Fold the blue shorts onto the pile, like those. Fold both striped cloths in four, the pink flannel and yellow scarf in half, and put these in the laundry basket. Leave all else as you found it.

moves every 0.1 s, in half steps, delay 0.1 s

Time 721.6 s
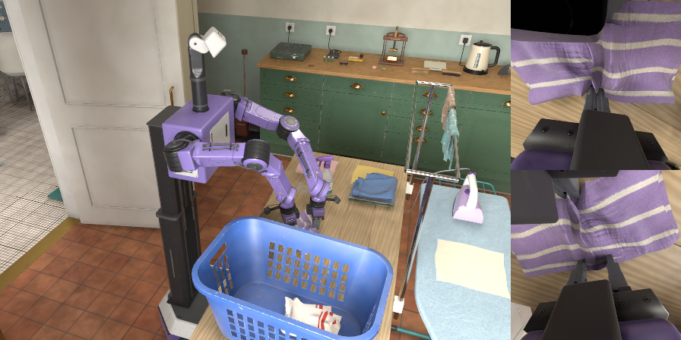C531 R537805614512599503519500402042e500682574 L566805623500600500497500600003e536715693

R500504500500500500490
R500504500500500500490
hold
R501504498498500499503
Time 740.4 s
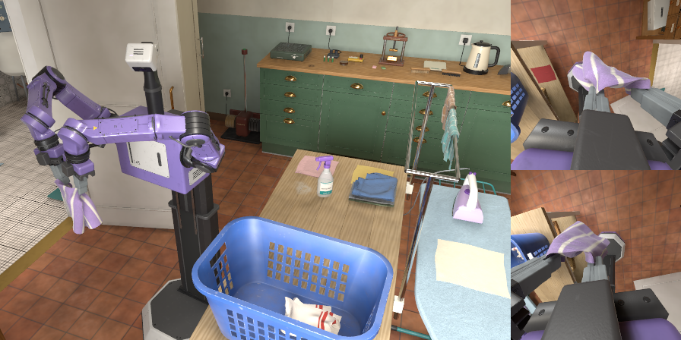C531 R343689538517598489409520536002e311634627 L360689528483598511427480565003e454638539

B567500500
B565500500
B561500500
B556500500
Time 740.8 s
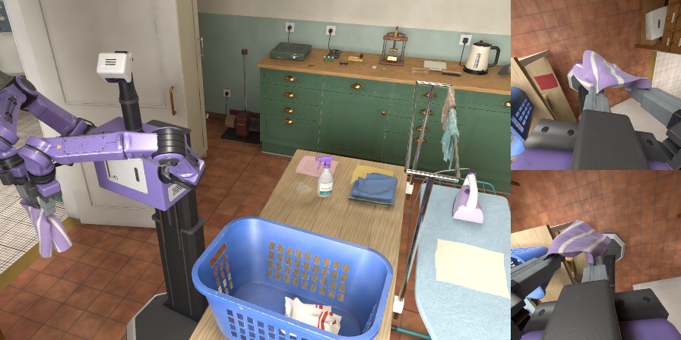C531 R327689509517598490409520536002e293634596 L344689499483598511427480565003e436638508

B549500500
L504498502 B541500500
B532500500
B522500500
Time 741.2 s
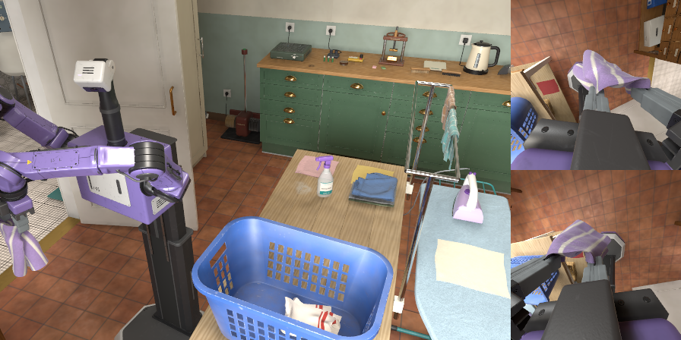C531 R317689493518598490409520536002e284634580 L335689482483598511427480565003e427638492

B511500500
B503500501
B500500505
B501500511
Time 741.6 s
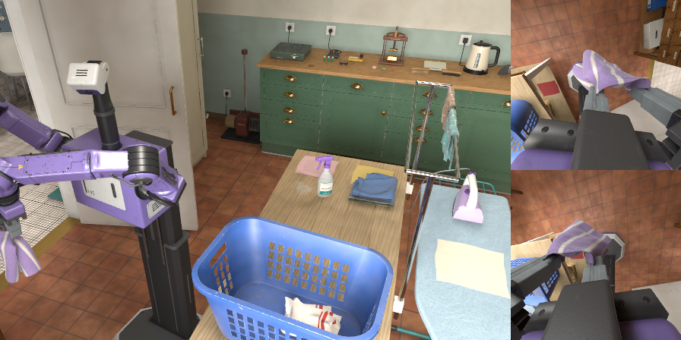C531 R317689491517598490409520535002e283634577 L335689480483598511426480565003e427638490

B503500519
B505500526
L502504490 B506500532
R501502498 B506500538
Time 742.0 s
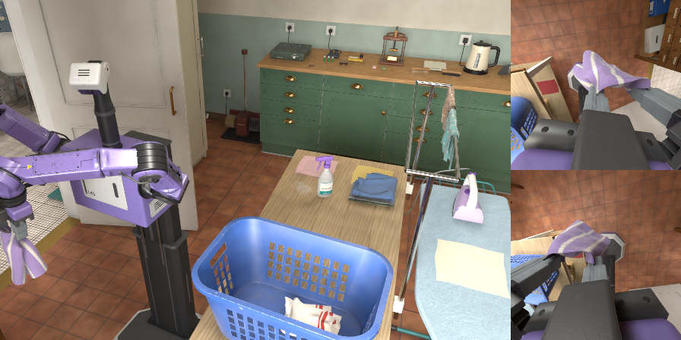C531 R323689484518598491406520529002e283634568 L341689475482598509422480559003e433638492

B507501544
B508501550
B509501554
R499502497 B510501559
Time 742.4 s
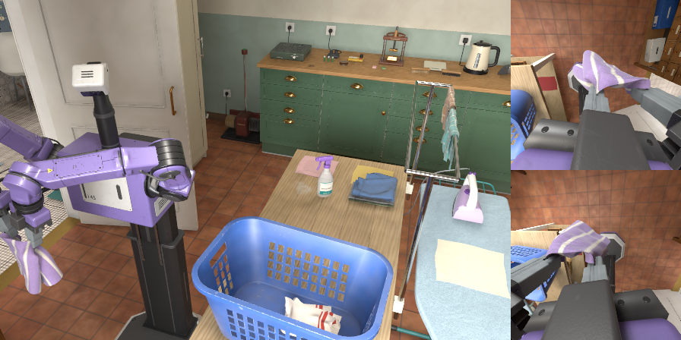C531 R338689474519598494403520515002e285634550 L357689468481598506414480547003e444638497

B511501563
B512501568
L505500498 B512501571
B512501575
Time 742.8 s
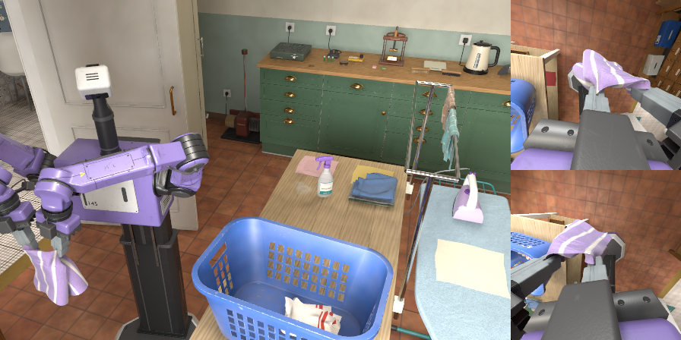C531 R359689462520598498402520495002e292634526 L379689459480598503406480529003e459638506

L506500501 B513501578
B513501580
R500500500 B514501582
R500500500500498500500 B514502584
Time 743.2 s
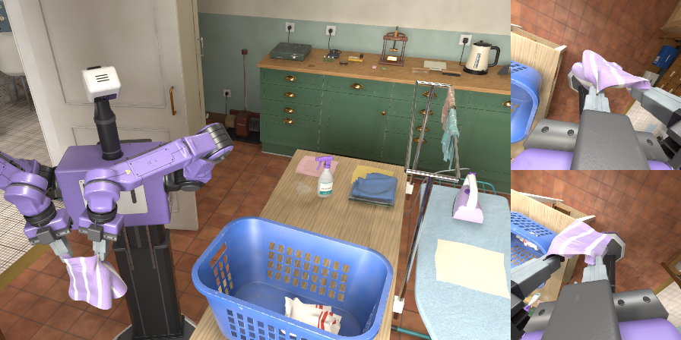C531 R387689454520598503406520472002e307634501 L407689457480598498402480506003e474638521

B514502585
B514502584
B514502584
B514502584
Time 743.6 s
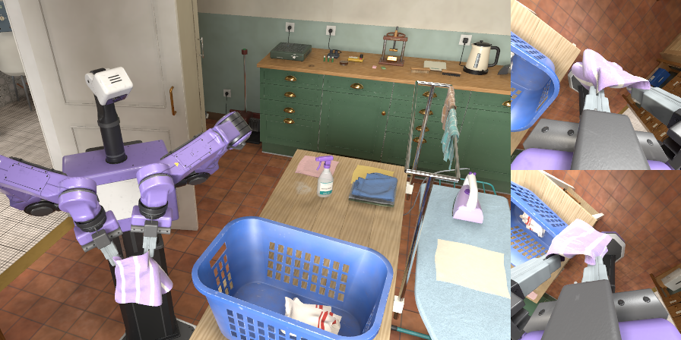C531 R418689454519598508417520448002e329634478 L437689462481598493404480480003e485638541

B514502582
B513502580
B513502579
B513502577
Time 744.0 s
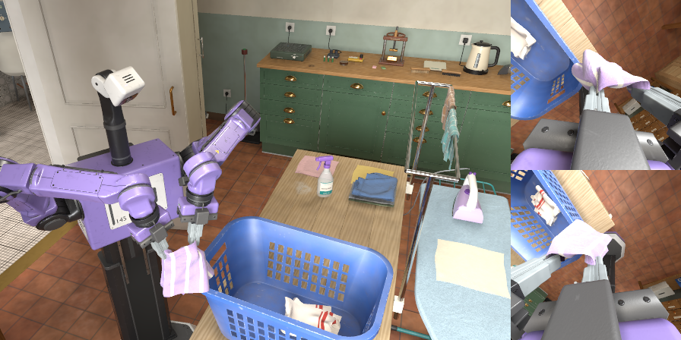C531 R444689459517598512431520431002e348634465 L461689471483598489411480460003e489638557

B512502574
L502500501 B511502570
B511502567
B510501562
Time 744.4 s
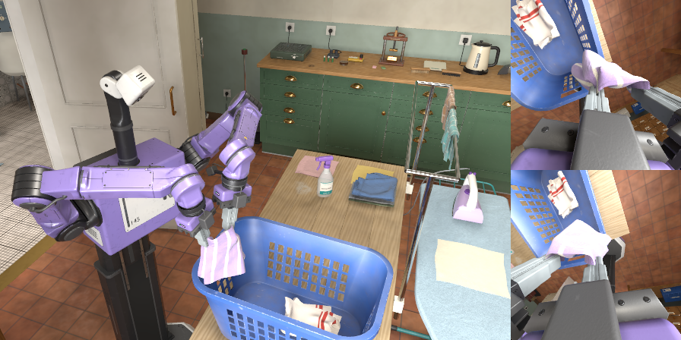C531 R471689473513598516450520416002e380634454 L484689488486598485423480439003e491638581

B509501558
R496500498 B509501554
L500500500 B508501549
B507501543
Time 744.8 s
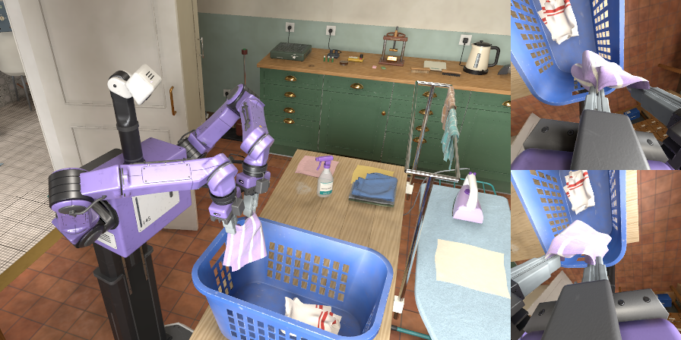C531 R485689484511598517463520409002e396634452 L496689501489598483433480428003e489638592

B505501538
B504501532
B504501526
R497500497 L498500499 B503501520
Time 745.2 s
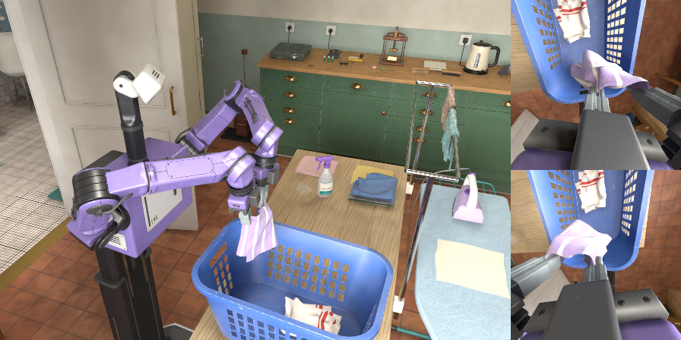C531 R494689493509598518473520406002e412634452 L503689512491598482442480421003e486638602

B502501513
R498502495
hold
hold
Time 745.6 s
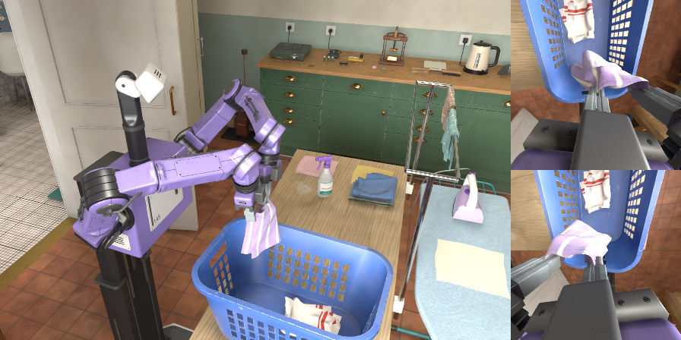C531 R496689495508598519475520405002e414634451 L505689514491598482443480420003e485638604

hold
hold
hold
R500500500500500500500 L500500500500500500500 B500500500
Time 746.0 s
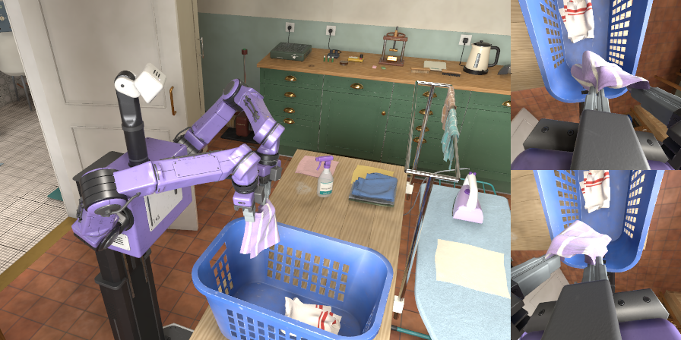C531 R496689495508598519475520405002e414634451 L505689514491598482443480420003e485638604

R500500500 L500500500
hold
hold
hold
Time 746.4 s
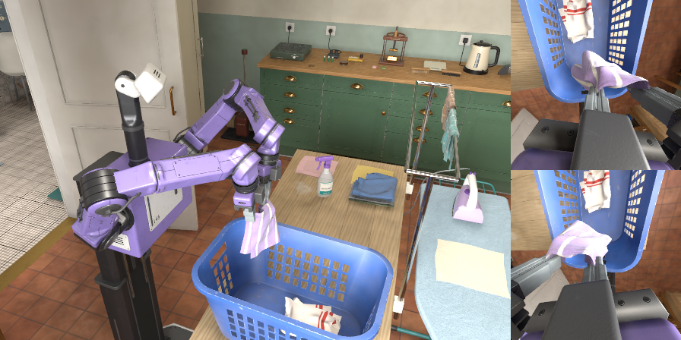C531 R496689495508598519475520405002e414634451 L504689514491598482443480420003e485638604

hold
R493522506500500504500 L495522506503500503500
R489542510503500508500 L490544513504498506500
R484560515505500509500 L485560517505498509500
R486564516505500509500 L485564517504498511500
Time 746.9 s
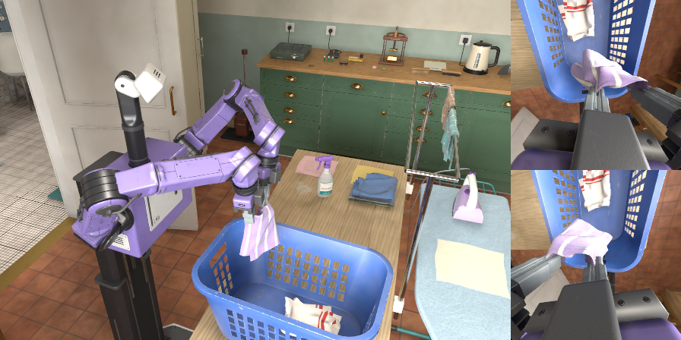C531 R495694496506598520475521405002e416635451 L503694515489598483444480420003e486640605

R482570516504500511500 L485570519506500511500e519522511
R479574517503500512500 L483574518506500511500e522524510
R479580517505500513500 L480580519506498511500e523526506
R477584516505500513500 L478584519506498511500e523526502
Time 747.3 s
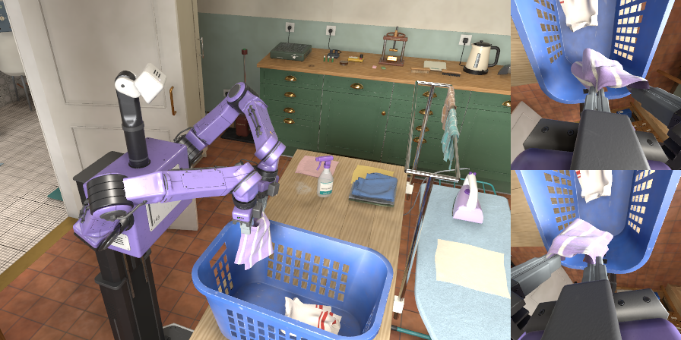C531 R491707500499597523473521406002e419637450 L500707518482597486445478419003e490644607

R474590514507500514500e531532486 L476590518509498515500e524530496
R472592513508500517500 L474592514510500518500e527534488
R472594513509500519500 L472594513509500519500e529538485
R471594511510500522500 L473594512509500519500e528540482
